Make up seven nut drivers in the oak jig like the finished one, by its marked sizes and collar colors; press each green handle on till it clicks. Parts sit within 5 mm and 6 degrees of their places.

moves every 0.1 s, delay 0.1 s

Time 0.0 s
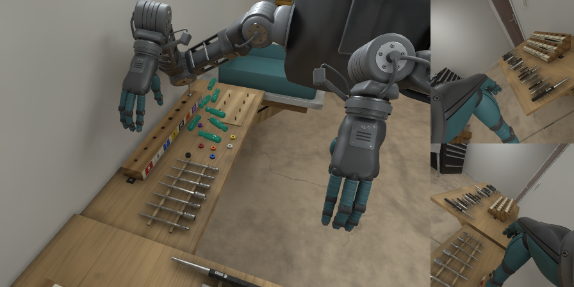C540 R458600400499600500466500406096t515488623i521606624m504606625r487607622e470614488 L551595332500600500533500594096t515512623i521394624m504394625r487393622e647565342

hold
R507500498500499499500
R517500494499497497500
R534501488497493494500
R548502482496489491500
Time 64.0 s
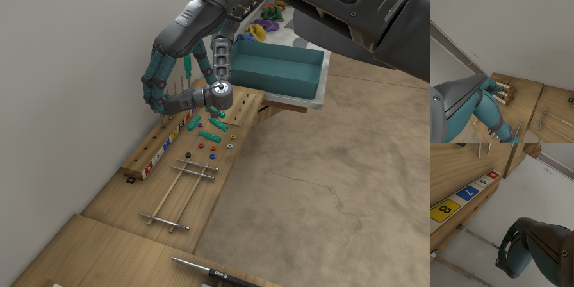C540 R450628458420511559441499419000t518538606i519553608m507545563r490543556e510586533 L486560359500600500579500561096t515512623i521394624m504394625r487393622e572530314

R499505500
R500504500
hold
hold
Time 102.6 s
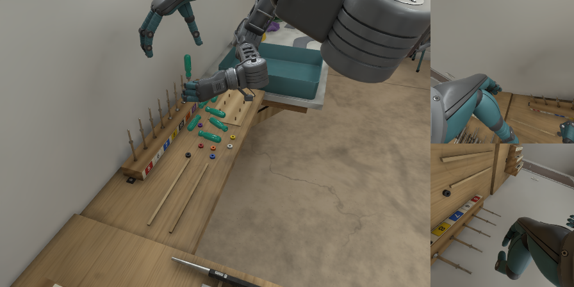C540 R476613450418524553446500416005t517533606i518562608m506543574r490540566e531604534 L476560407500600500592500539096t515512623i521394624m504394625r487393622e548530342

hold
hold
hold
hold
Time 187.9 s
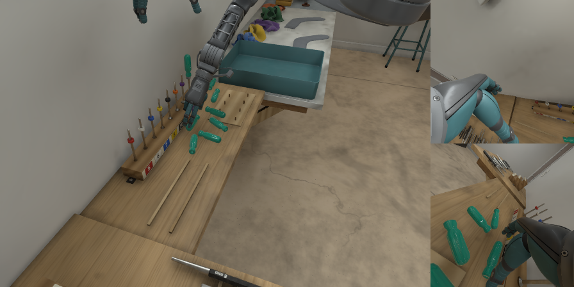C540 R479653474477597510464501407096t515488623i524606624m506607625r490540566e534567565 L476542407500600500592500539096t515512623i521394624m504394625r487393622e548512342

hold
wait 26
R499503501
R498506501
R497509501
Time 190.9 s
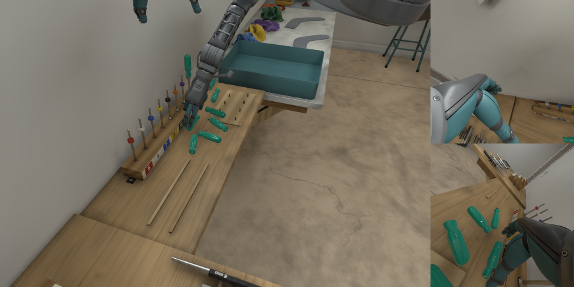C540 R479654474477597510464501407096t515488623i524606624m506607625r490540566e534568565 L476542407500600500592500539096t515512623i521394624m504394625r487393622e548512342

R497511501499500501500
R497512501
R498512502
R497509501
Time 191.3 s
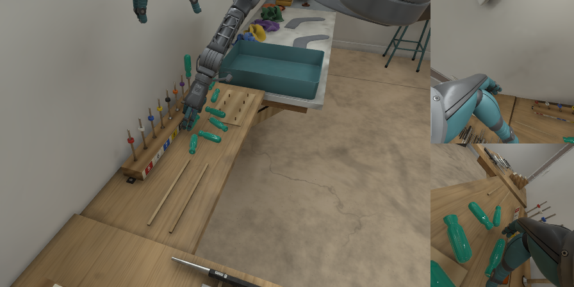C540 R478658474476597509465500406096t515488623i524606624m506607625r490540566e534570563 L476542407500600500592500539096t515512623i521394624m504394625r487393622e548512342

R498507501
R499504500
R500502500
hold
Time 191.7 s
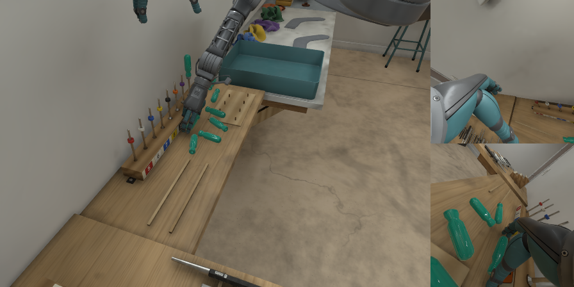C540 R477661474476597509464500407096t515488623i524606624m506607625r490540566e534570562 L476542407500600500592500539096t515512623i521394624m504394625r487393622e548512342

hold
hold
Rt500509502i500492502m500495500
Ri500490501
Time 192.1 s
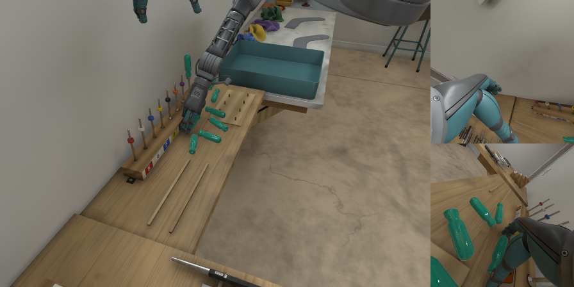C540 R477661474476597509465500407096t515488623i524605624m506607625r490540566e534570562 L476542407500600500592500539096t515512623i521394624m504394625r487393622e548512342

Rm500495500
Rt500499501i500500501m500495500
Ri500500501m500495500
Rm500495500
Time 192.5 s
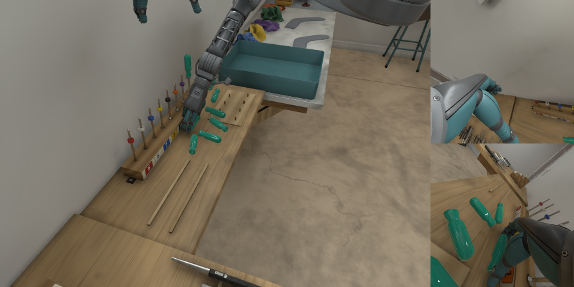C540 R477661474476597509465500407094t515492624i524602625m506600625r490540566e534570562 L476542407500600500592500539096t515512623i521394624m504394625r487393622e548512342

Ri499500500m500495500
Ri500501500m500495500
Rm500495500
Rm500495500
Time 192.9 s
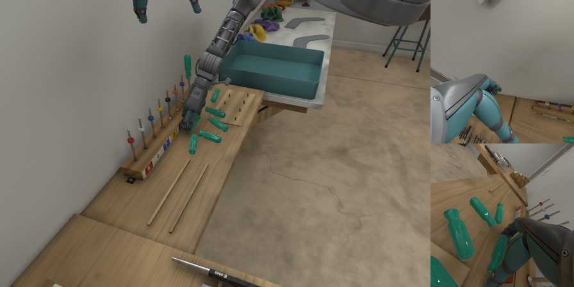C540 R477661474476597509465500407091t515492624i524602625m506594625r490540566e534570562 L476542407500600500592500539096t515512623i521394624m504394625r487393622e548512342

Rm500495500
Rm500495500
Rt500506501i500498500m500499500
Rt500512503i500496501m500498500r500501498
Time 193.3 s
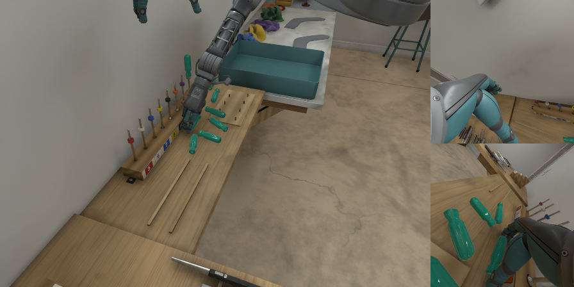C540 R477661474476597509465500407090t515491624i524601626m506590625r490540566e534570562 L476542407500600500592500539096t515512623i521394624m504394625r487393622e548512342

Rt500516503i500495502m500496500r500500497
Rt500512502m500494499
Rt500510501i499495501m500492499r500500497
Rt500508501m500491499r500500497
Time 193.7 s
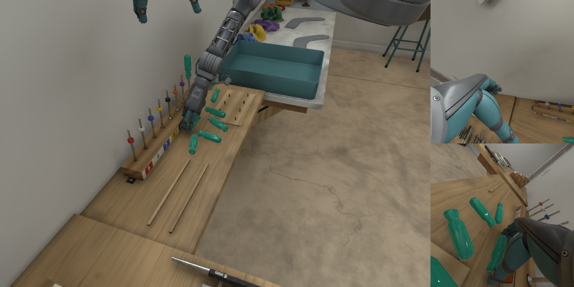C540 R477661474476597509465500406084t515497625i524599626m506592625r490540563e534570562 L476542407500600500592500539096t515512623i521394624m504394625r487393622e548512342

hold
Rm500493500r500501497
R500497499
R501492498
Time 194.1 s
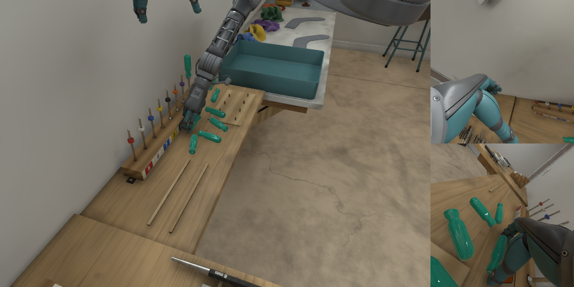C540 R477661474476597509465500407084t515496625i524598626m506591625r490541559e534570562 L476542407500600500592500539096t515512623i521394624m504394625r487393622e548512342

R503485494500503499500t499509502i500497501r500501498
R507480487499507498500
R511480479499511497500
R513483475498514497500r500501498
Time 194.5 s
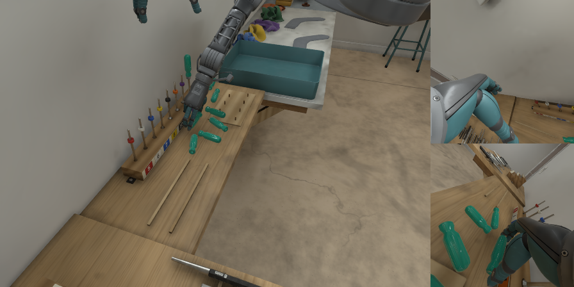C540 R480654470479597510457500410085t515495625i524599626m506591625r490542557e537572562 L476542407500600500592500539096t515512623i521394624m504394625r487393622e548512342

R514487473498516497500
R514491473498517496500
R514494472498517496500
R514497473497517496500
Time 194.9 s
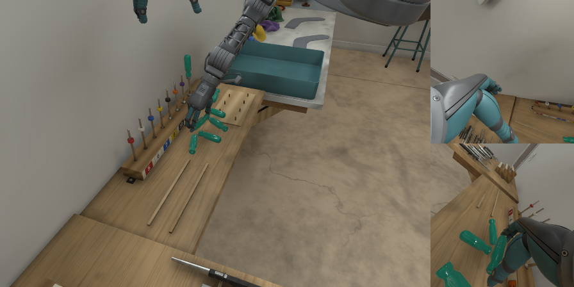C540 R486650459486598511438500422085t515495625i524599626m506591625r490543555e546582553 L476542407500600500592500539096t515512623i521394624m504394625r487393622e548512342

R515499473496518497500
R515501473496518497500
R514502472497518497500
R514504473497518497500
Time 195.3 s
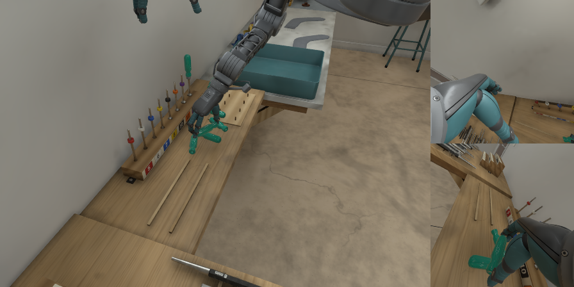C540 R492650448493599508420500440085t515495625i524599626m506591625r490543555e556591540 L476542407500600500592500539096t515512623i521394624m504394625r487393622e548512342

R515507473496517497500
R515510474496516498500
R513515476497515498500e515507470
R511519480497514499500e505504477
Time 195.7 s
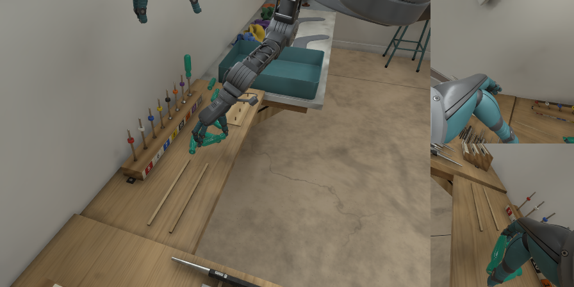C540 R498654437498600504409500460085t515495625i524599626m506591625r490543555e565595526 L476542407500600500592500539096t515512623i521394624m504394625r487393622e548512342

R507519486497511499500e497502486
R505516492498507499500e495501493
R502510497499503500500e495501498
Re497500500
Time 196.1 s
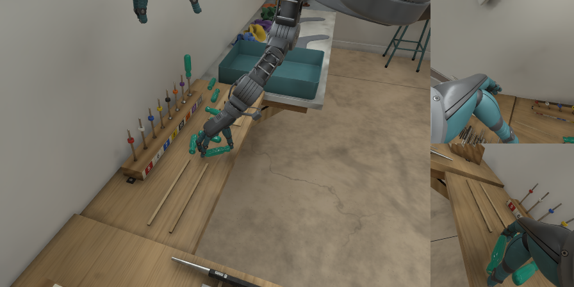C540 R500660433499600501405499470085t515495625i524599626m506591625r490543555e564596522 L476542407500600500592500539096t515512623i521394624m504394625r487393622e548512342

R501502500
hold
R500500500
Rt500507501i499497501m501495500
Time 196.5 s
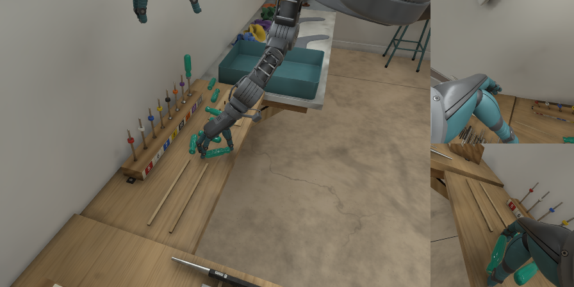C540 R500661433499600501405499470085t515495625i524599626m506591625r490543555e564596522 L476542407500600500592500539096t515512623i521394624m504394625r487393622e548512342

Rt500502500i500499500m500498500e496500502
Rt500499500i500501500m500501500e493500503
Rt500497499i500503499m500503500
Rt500497499m500506500
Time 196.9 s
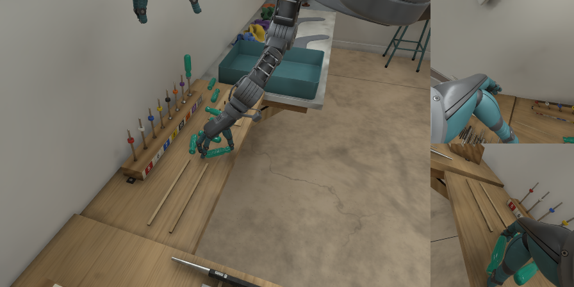C540 R500661433499600501405499470089t514492624i524600626m506592626r490543555e562596523 L476542407500600500592500539096t515512623i521394624m504394625r487393622e548512342

Rt500496499i500505499m500515500r500498505
Ri500506498m500512500r500499505
Rr500499505
Rt501499500r500499506
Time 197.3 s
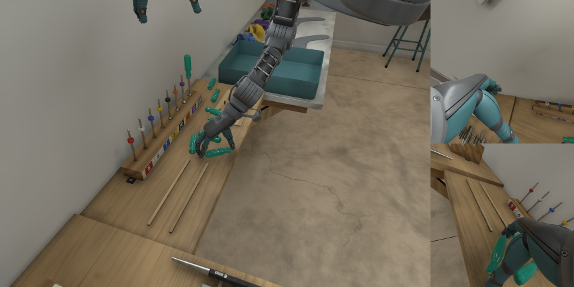C540 R500661433499600501405499470096t514488623i524604625m506606626r490541560e562596523 L476542407500600500592500539096t515512623i521394624m504394625r487393622e548512342

hold
Rr500499504
Rr500500502
R500499500
R500494500
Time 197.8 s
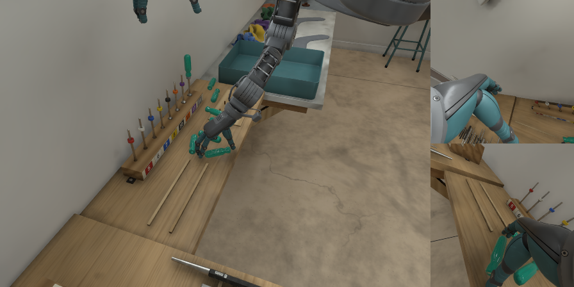C540 R500661433499600501405499470096t515488623i524606624m506606626r490540566e562596523 L476542407500600500592500539096t515512623i521394624m504394625r487393622e548512342

R500488500
R500481500
R500478500
R500479500
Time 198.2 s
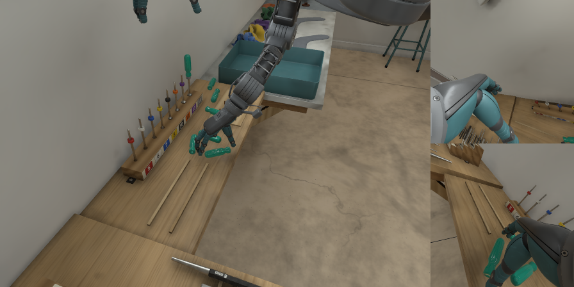C540 R500655433499600501405499470096t515488623i524606624m506606626r490540566e562596523 L476542407500600500592500539096t515512623i521394624m504394625r487393622e548512342

R500483500
R500490500
hold
hold
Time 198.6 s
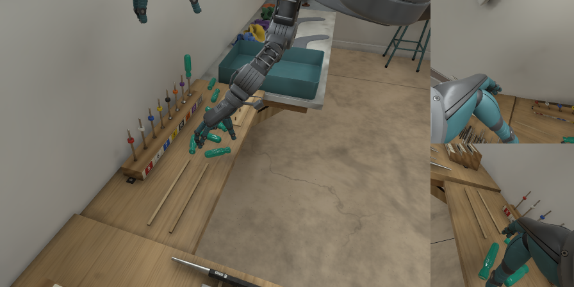C540 R500649433499600501405499470096t515488623i524606624m506606626r490540566e563596524 L476542407500600500592500539096t515512623i521394624m504394625r487393622e548512342

hold
R498489501e495499502
R495475501
R490455501
R488442500
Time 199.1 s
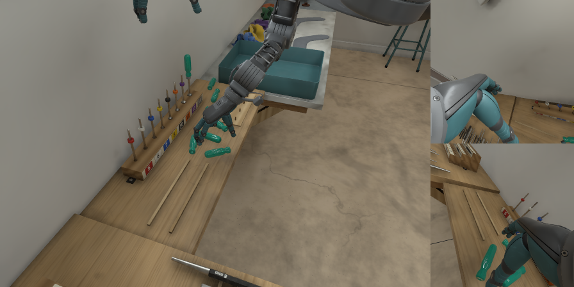C540 R499643434499600501405499470096t515488623i524606624m506606626r490540566e561595524 L476542407500600500592500539096t515512623i521394624m504394625r487393622e548512342

R487434501
R487434501e482501487
R487436502e478501483
R488440501e470499484
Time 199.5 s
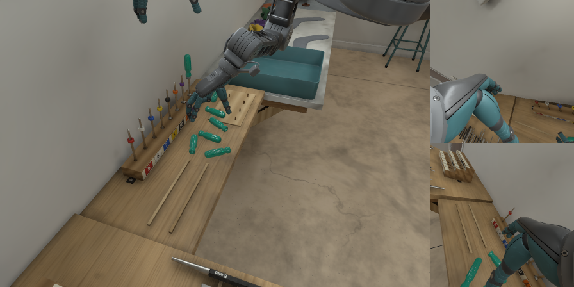C540 R494617434499600501405499470096t515488623i524606624m506606626r490540566e554596520 L476542407500600500592500539096t515512623i521394624m504394625r487393622e548512342

R491453501e467496489
R493468500e474495493
R497485500e487497495
R500495500
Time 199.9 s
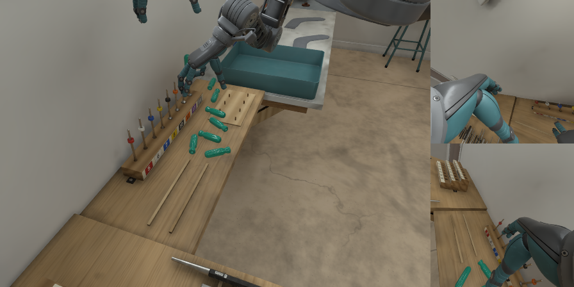C540 R491600434499600501405499470096t515488623i524606624m506606626r490540566e545595516 L476542407500600500592500539096t515512623i521394624m504394625r487393622e548512342

hold
hold
hold
B499498496
B494493482
